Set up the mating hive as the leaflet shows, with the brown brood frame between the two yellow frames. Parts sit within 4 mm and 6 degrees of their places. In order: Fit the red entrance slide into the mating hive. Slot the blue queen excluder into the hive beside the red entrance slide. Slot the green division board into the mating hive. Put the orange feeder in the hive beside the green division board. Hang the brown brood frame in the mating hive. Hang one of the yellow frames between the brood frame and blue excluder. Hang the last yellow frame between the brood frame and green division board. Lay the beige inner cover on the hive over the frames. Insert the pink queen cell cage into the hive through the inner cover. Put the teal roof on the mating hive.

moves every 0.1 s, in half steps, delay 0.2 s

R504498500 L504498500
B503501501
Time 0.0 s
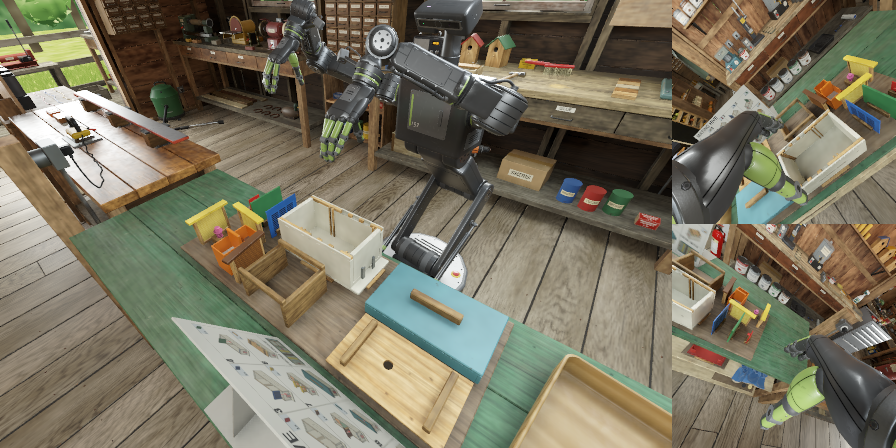C539 R455570517500600501425500434096t515488623i521606624m504606625r487607622l472604602e480566595 L500579419500600500575500567096t515512623i521394624m504394625r487393622l472396602e587562419

B512505505
B523510511
B534515516
B542519519
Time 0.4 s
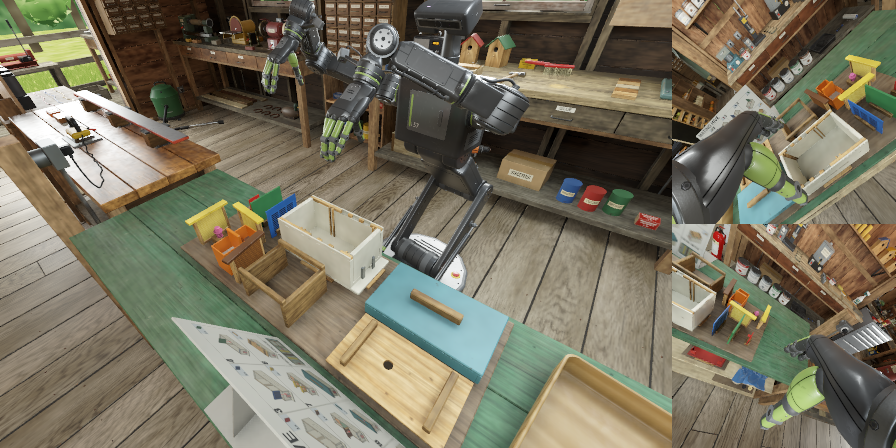C539 R454570514500600500425500433096t515488623i521606624m504606625r487607622l472604602e479566592 L500578417499600499574501567096t515512623i521394624m504394625r487393622l472396602e586562417

B548522521
B551524523
B552524524
B549522522
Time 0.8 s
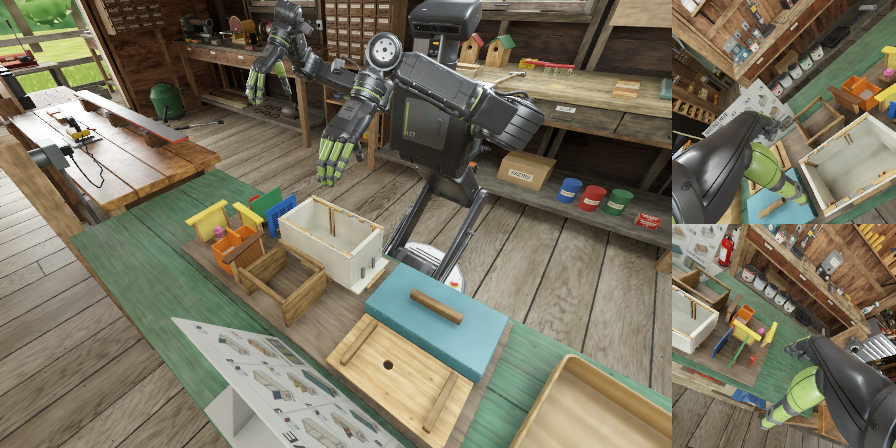C539 R447570485500600501430500429096t515488623i521606624m504606625r487607622l472604602e468566568 L498579390500600500570500572096t515512623i521394624m504394625r487393622l472396602e585563399

B542519519
B534516516
R506494508 B525511512
B514506507
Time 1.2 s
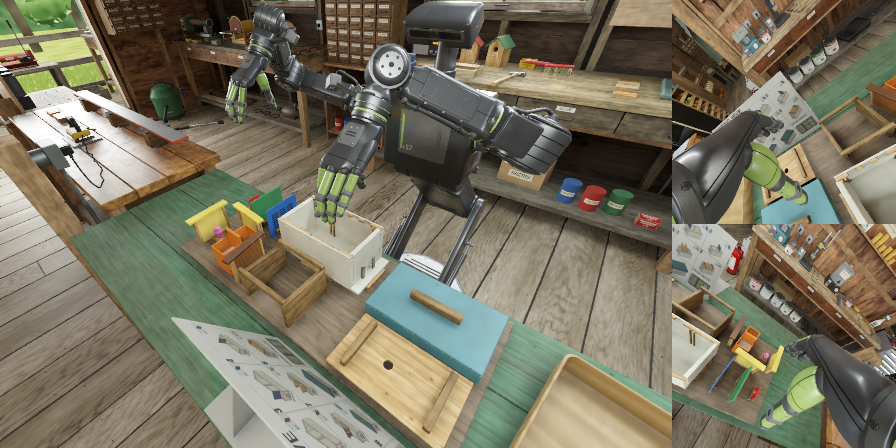C539 R441570458500600501434501425096t515488623i521606624m504606625r487607622l472604602e457566539 L498580366500600500566500575096t515512623i521394624m504394625r487393622l472396602e585562378

hold
hold
hold
hold
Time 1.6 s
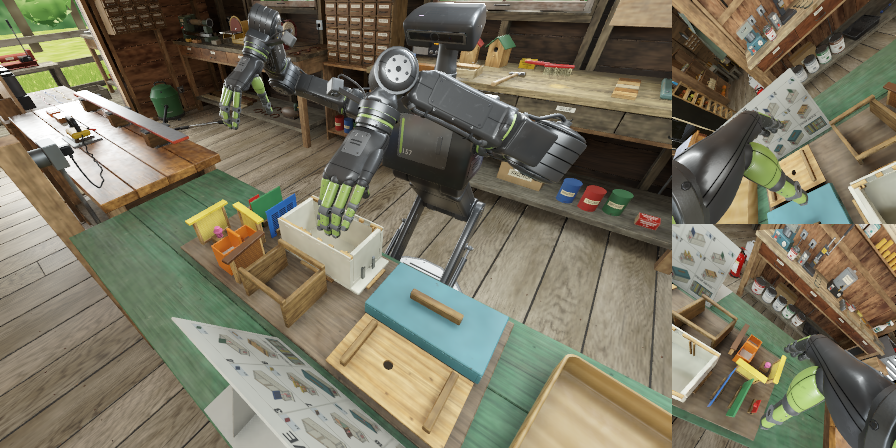C539 R440570447500600501436500423096t515488623i521606624m504606625r487607622l472604602e454566529 L500579357500600500564500577096t515512623i521394624m504394625r487393622l472396602e586562370

hold
hold
hold
hold
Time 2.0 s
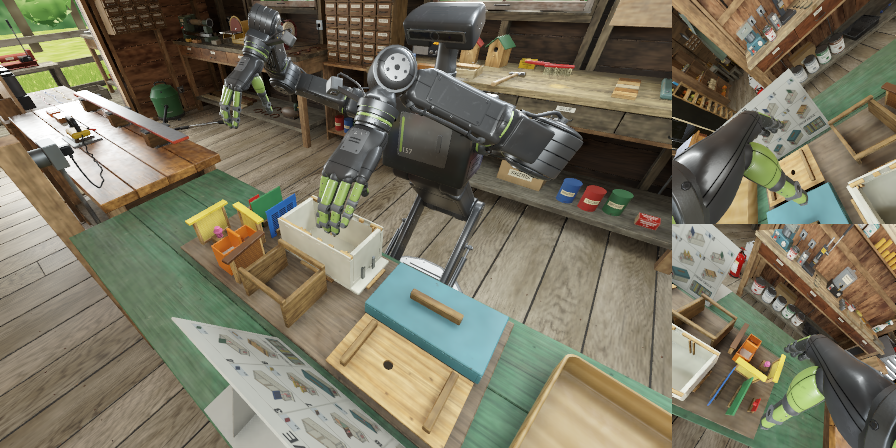C539 R440570448500600501436500423096t515488623i521606624m504606625r487607622l472604602e454566529 L499579358500600500564500577096t515512623i521394624m504394625r487393622l472396602e585562371

hold
hold
Rm500499500
Ri498500500m500488501r500494501l500499500
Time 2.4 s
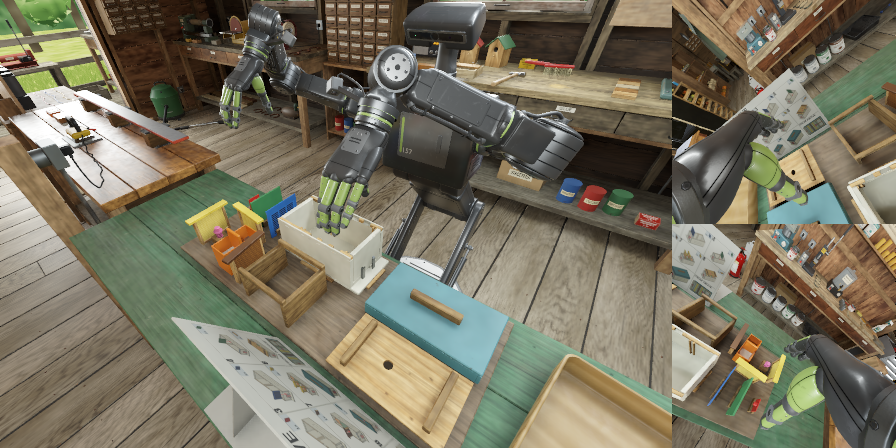C539 R440570448500600500436500423096t515488623i521606624m504606625r487607622l472604602e454566529 L499579358500600500564500577096t515512623i521394624m504394625r487393622l472396602e586562371

Ri496500500m500457488r500467498l502482507
Ri495500500m502443464r502439474l505451500
Rm502459455r502447453l507439474
Ri498500500m502483468r504473453l505459452
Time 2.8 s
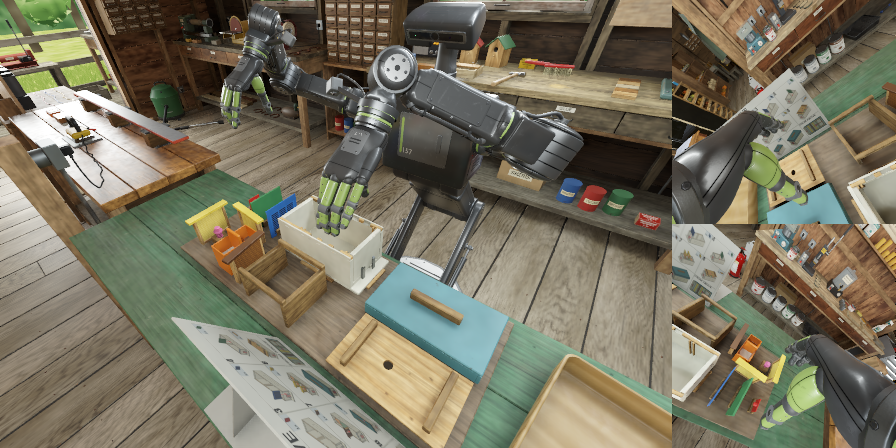C539 R440570448500600500436500423086t515488623i518605624m504573619r487581621l473591608e454566528 L499579358500600500564500577096t515512623i521394624m504394625r487393622l472396602e585562371

Rr502494475l503487463
Rm500498493r500499492l500500483
Rr500500495l500501494
Rm500500497 L512500498
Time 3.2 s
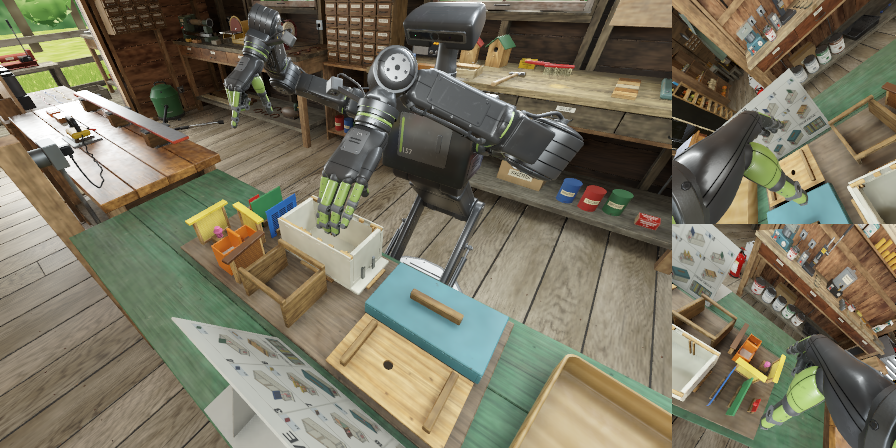C539 R440570448500600500436500423072t515488623i515605624m506544578r490540571l479538564e454566529 L499579358500600500564500577096t515512623i521394624m504394625r487393622l472396602e585562371

Rr500500498 L532504493
Rr500500499 L561510484
L595516475
L617520470
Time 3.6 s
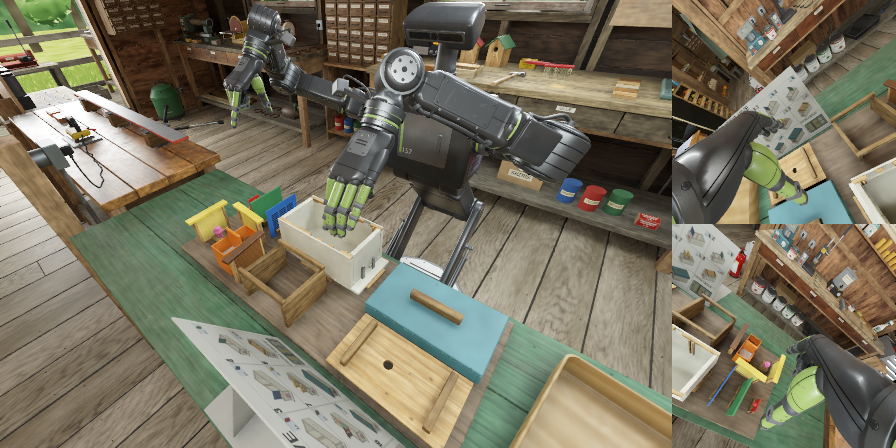C539 R440570448500600500436500423072t515488623i515606624m506543574r490540567l478539559e454566528 L503580357500600500564500577096t515512623i521394624m504394625r487393622l472396602e588563369

L625520468
L625520468
L625522468
L625522468
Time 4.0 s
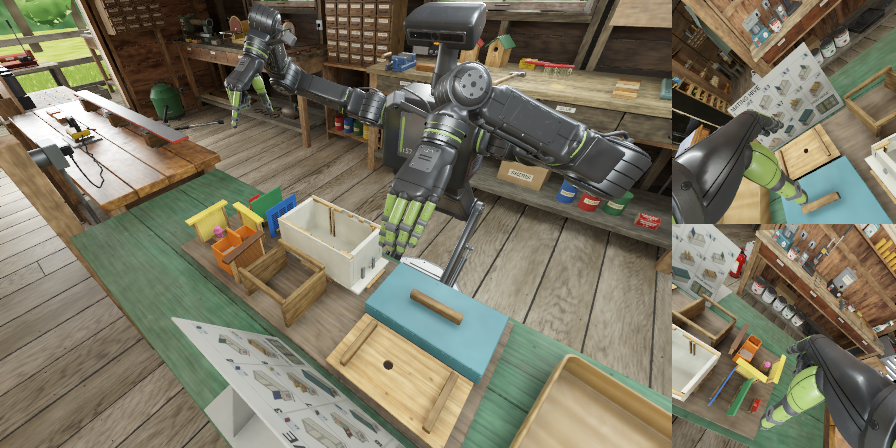C539 R440570448500600500436500423072t515488623i515606624m506543574r490540566l478539559e454566528 L528584350499600499564501577096t515512623i521394624m504394625r487393622l472396602e610569364

L623522468
L623526468
L619530470
L599532475
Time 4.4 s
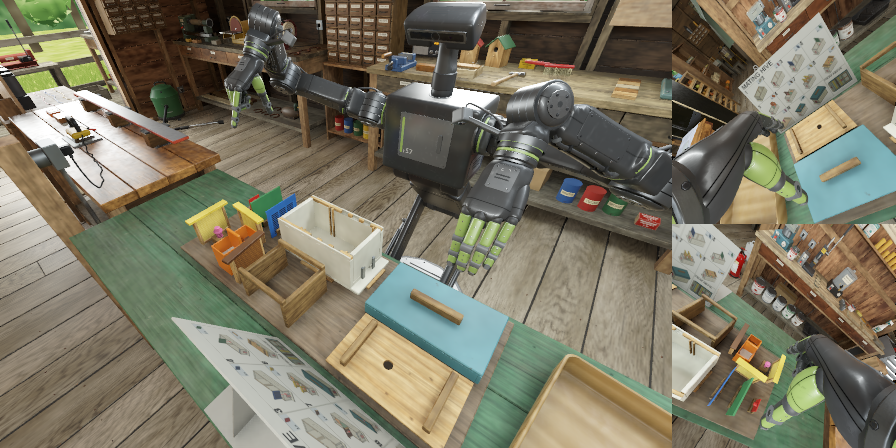C539 R440570448500600500436500423072t515488623i515606624m506543574r490540566l478539559e454566529 L555590343499600500564501577096t515512623i521394624m504394625r487393622l472396602e635577366

L565532484500502500500
L534526493
L512514498
hold
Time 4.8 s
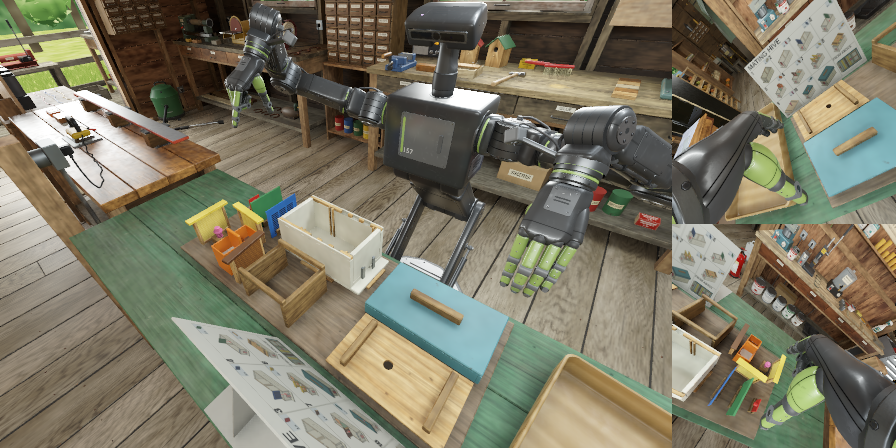C539 R441570448500600500436500423072t515488623i515606624m506543574r490540566l478539559e454566528 L573597338499600500564501577096t515512623i521394624m504394625r487393622l472396602e654584373

hold
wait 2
L502496502
L502494502
hold
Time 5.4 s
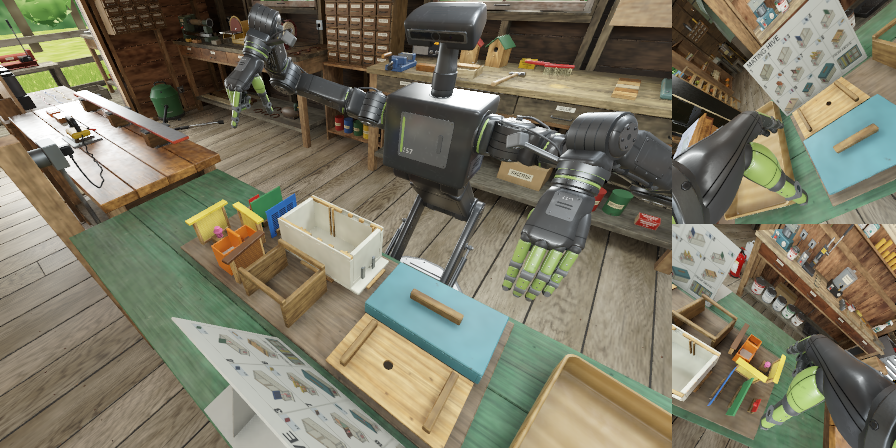C539 R440570448500600501436500423072t515488623i515606624m506543574r490540566l478539559e454566528 L574598338499600500564501576096t515512623i521394624m504394625r487393622l472396602e656584374

hold
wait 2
R504500500498500498500
R506500494496498496500
R510502490492498492500
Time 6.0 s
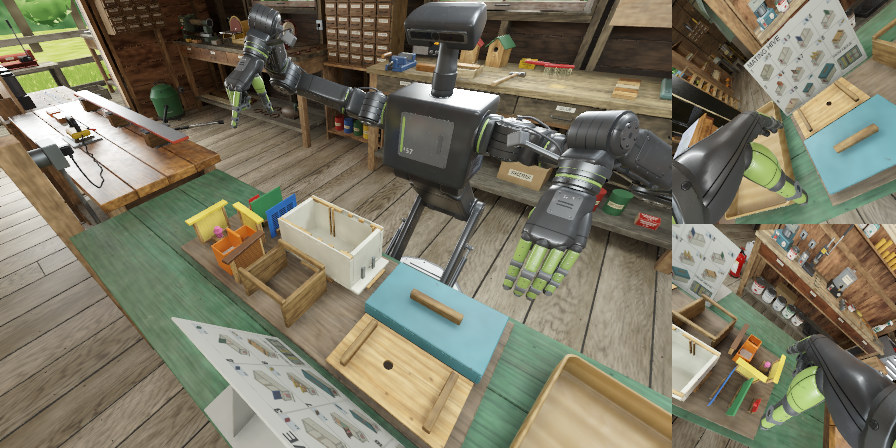C539 R440570448500600501436500423072t515488623i515606624m506543574r490540566l478539559e454566528 L574598338499600500564501577096t515512623i521394624m504394625r487393622l472396602e656584374

R516502484488498488500
R523502481483496481500e502504510
R527502477479496477500e502506514
R533498473477498473500e500510510
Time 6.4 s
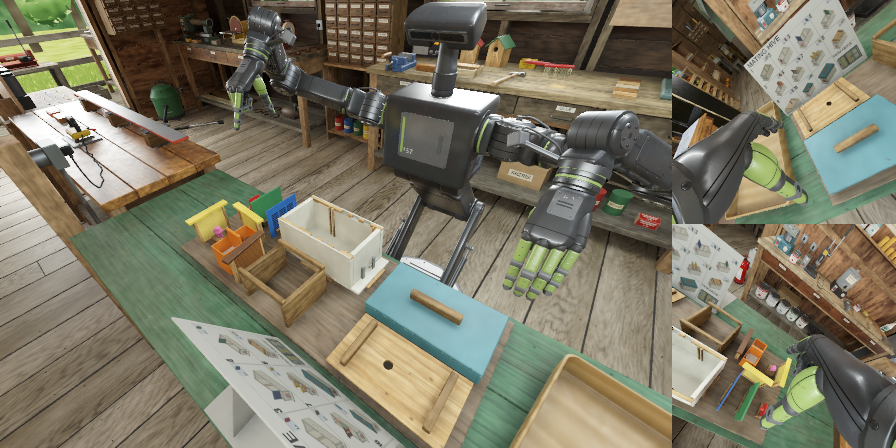C539 R443571445506600495437500423072t515488623i515606624m506543574r490540566l478539559e454567529 L574598338499600500564501576096t515512623i521394624m504394625r487393622l472396602e656584374

R537496471475498467500e500512512
R541490469471498461500e502512516
R545480469467498455500e501514518 L502498502
R545472471466500447500e501516518
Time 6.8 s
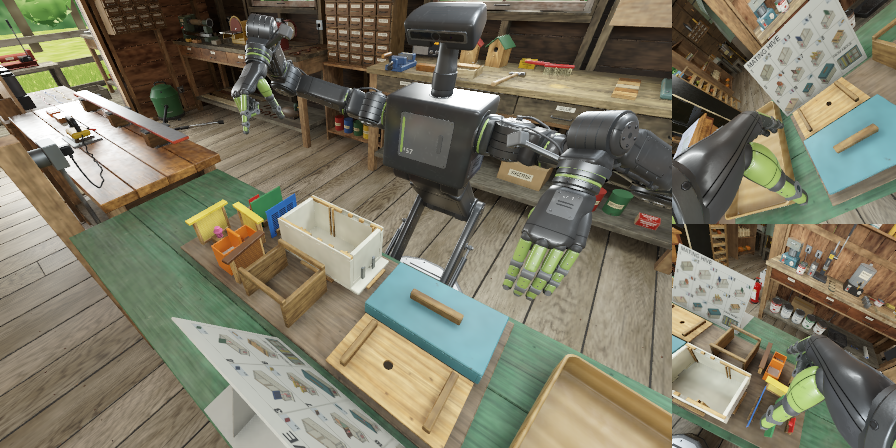C539 R450571438526594479438499421072t515488623i515606624m506543574r490540566l478539559e454569531 L574598338499600500564501576096t515512623i521394624m504394625r487393622l472396602e656584374

R543462473464504441500e501516518
R535452477464506435500e503516522
R527442481464508429500e503518522
R512432486462512421500e503522522
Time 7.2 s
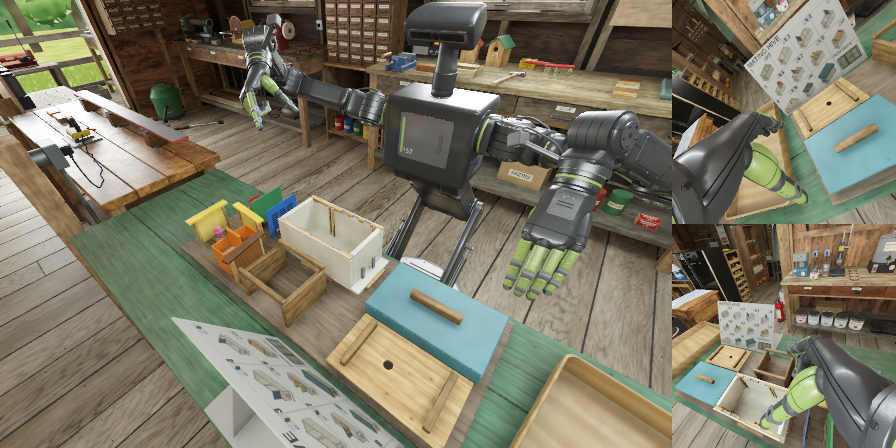C539 R461564430557570457438503422072t515488623i515606624m506543574r490540566l478539559e454572535 L574598338499600500564501576096t515512623i521394624m504394625r487393622l472396602e656584375

R494426494463514413500e505522524
R472422503463516409500e507522526
R448422510463518403500e507522526
R423432520463520399500e509522528
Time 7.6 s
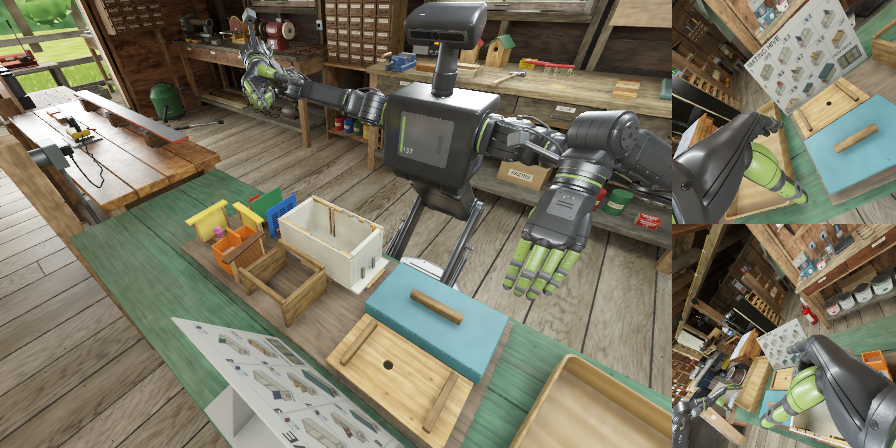C539 R464548426578514439438518424072t515488623i515606624m506543574r490540566l478539559e455576540 L574598338499600500564501577096t515512623i521394624m504394625r487393622l472396602e656584375

R399446527465522393500e509520526
R391462525470520383500
R410480503474508381500
R445494478479494387500
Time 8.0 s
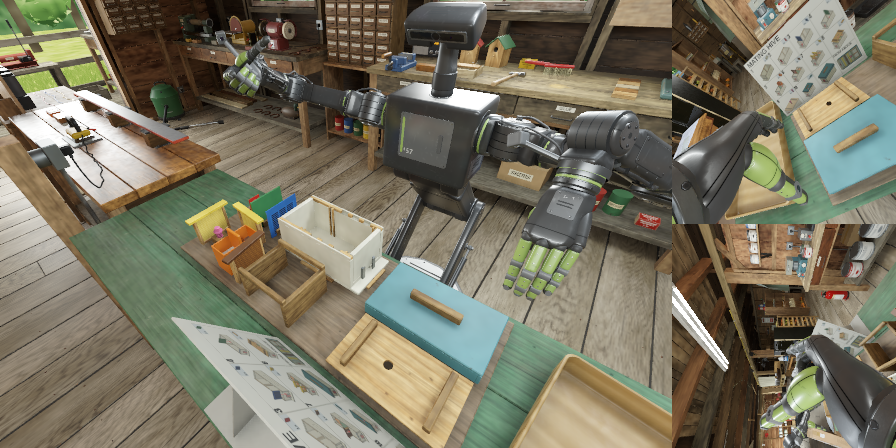C539 R448531429551444435449542424072t515488623i515606624m506543574r490540566l478539559e457580545 L574598338499600500564501576096t515512623i521394624m504394625r487393622l472396602e656584375

R467504461483486393500
R479510457485486400500
R485526456485486400500e489480464
R489536458485486400500e491478466
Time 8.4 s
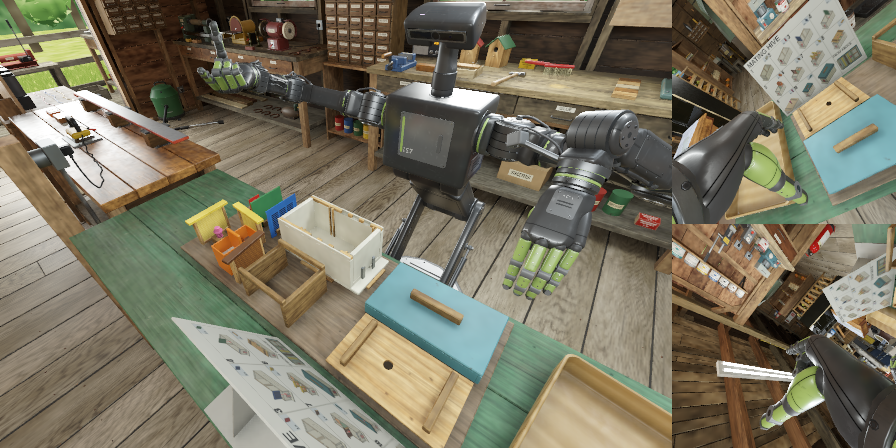C539 R431528428495417445488555418072t515488623i515606624m506543574r490540566l478539559e455579542 L574598338499600500564501577096t515512623i521394624m504394625r487393622l472396602e656584375

R493544460485490400500e493476466
R499550460485492403500e493478464
R505558462487496406500e493482464
R509562468487500410500e495482466
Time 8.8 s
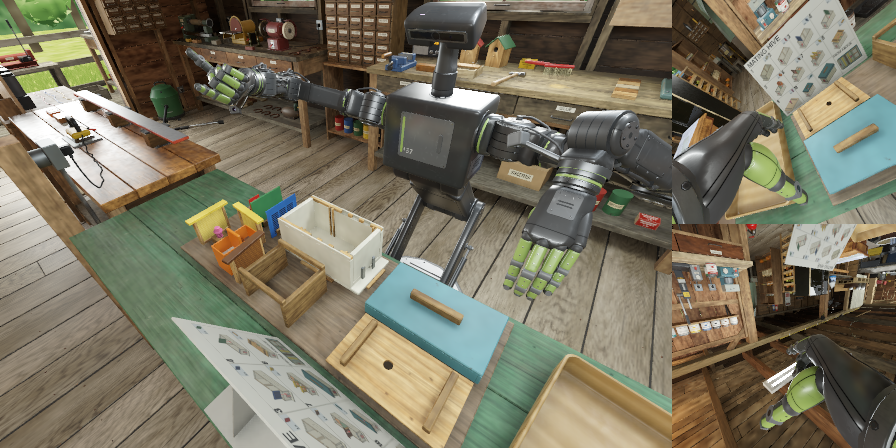C539 R425537417436440451537532413072t515488623i515606624m506543574r490540566l478539559e453575534 L574598338499600500564501577096t515512623i521394624m504394625r487393622l472396602e656584375

R513566474487504412500e497482468
R508572488487512412500e499484476
R489578520491528414500e502484490
R470580555496540422500e506488508
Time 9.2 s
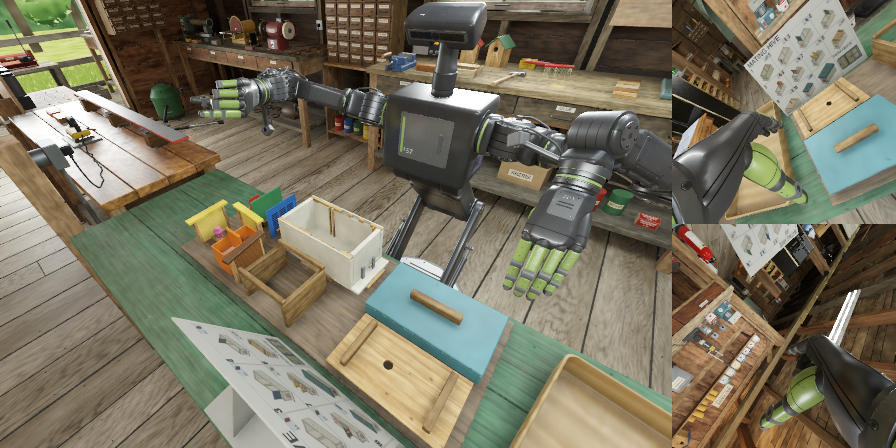C539 R426553410411490455546493411072t515488623i515606624m506543574r490540566l478539559e452571527 L574598338499600500564501577096t515512623i521394624m504394625r487393622l472396602e656584375

R464580579500546432500e505498522
R467578589502548440500e505502522
R479574587506548446500e505500522
R491566584507544452500e507496520
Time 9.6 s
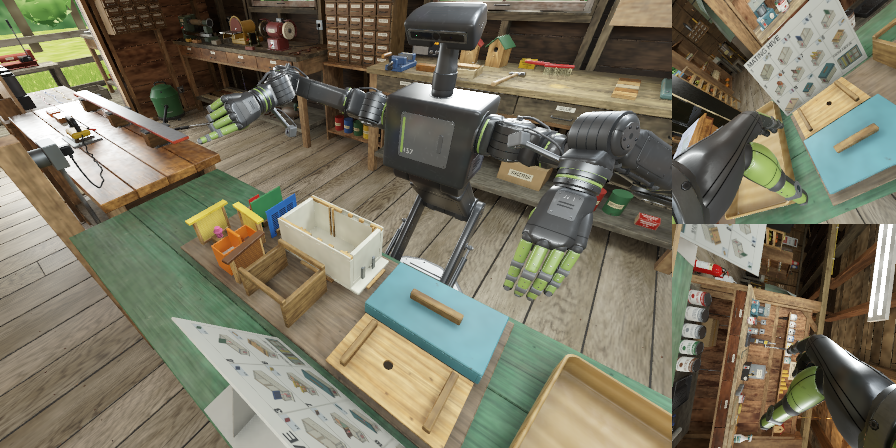C539 R422570417410536475515471405072t515488623i515606624m506543574r490540566l478539559e453569528 L574598338499600500564501576096t515512623i521394624m504394625r487393622l472396602e656584375

R502560578507542458500e506498516
R508552574507538464500e506500516
R512544566507534468500e506498516
R514538560507530472500e504502512
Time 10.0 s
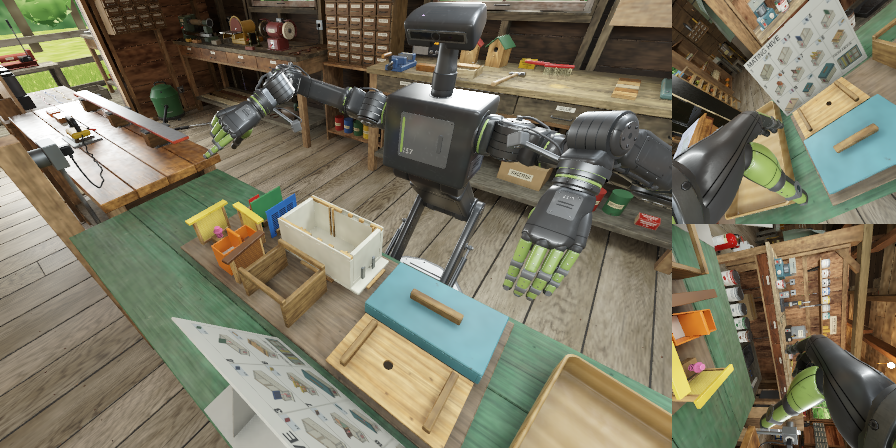C539 R419589439431571508467478408072t515488623i515606624m506543574r490540566l478539559e454569533 L574598338499600500564501577096t515512623i521394624m504394625r487393622l472396602e656584374

R514532552507526476500e504500510
R513524542507522482500
R513516534506518486500
R511512526504512490500
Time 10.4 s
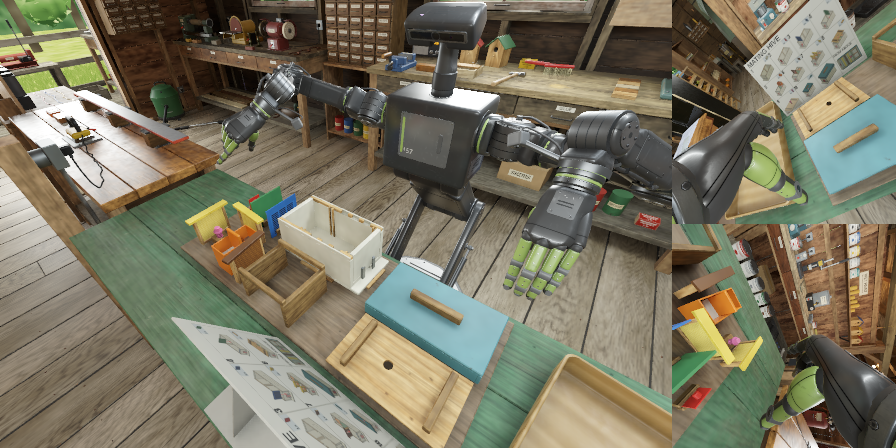C539 R422598453451583525444492418072t515488623i515606624m506543574r490540566l478539559e455570537 L574598338499600500564501576096t515512623i521394624m504394625r487393622l472396602e656584374

R508508516502506492500
R504502508502504496500
hold
hold
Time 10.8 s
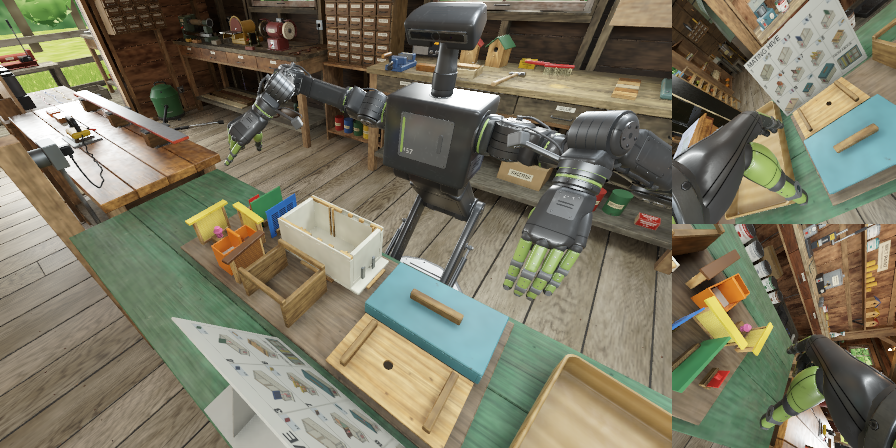C539 R425602459461586532436499423072t515488623i515606624m506543574r490540566l478539559e456570538 L574598338499600500564501576096t515512623i521394624m504394625r487393622l472396602e656584374

hold
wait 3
R502496502
hold
hold
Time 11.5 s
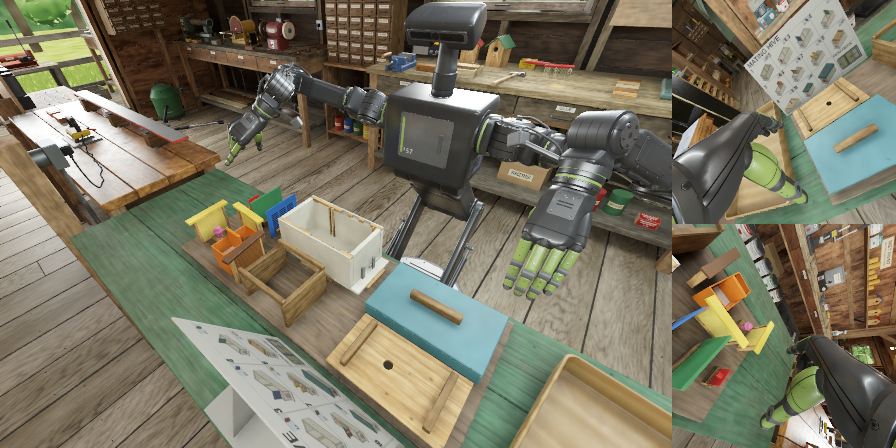C539 R425602459462586533435500424072t515488623i515606624m506544574r490540566l478539559e455570537 L574598338499600500564501577096t515512623i521394624m504394625r487393622l472396602e656584374

hold
R500502502t500511502i500489502
R500506502
R502512504t500513501i500486501
R502516504t500510500i500489500
